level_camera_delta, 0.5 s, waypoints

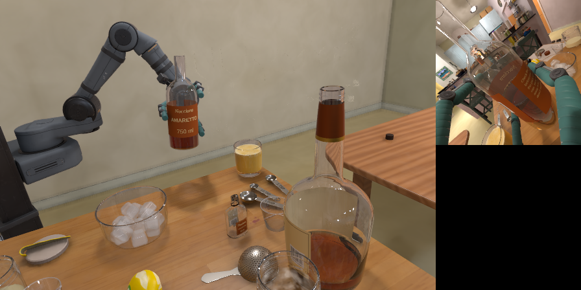R -101 227 777, 21 11 -97, -97 -9 -22, 115. Base. Camera 1364, -4 38 92, 99 10 0

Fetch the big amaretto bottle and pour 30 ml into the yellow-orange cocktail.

R497531494492500538491 B500500500
